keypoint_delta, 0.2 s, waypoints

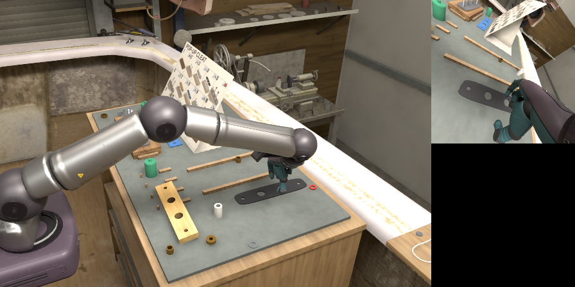R 176 726 959, 0 100 0, -16 0 99, 38, tips 15 11 113, 15 83 114, 7 44 74, -10 40 66, -21 39 59. Base. Camera 792, 0 52 85, 100 0 0

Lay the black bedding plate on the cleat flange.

R481516532515500498486500500t501500500i500500500m500500500r500500499l501500500
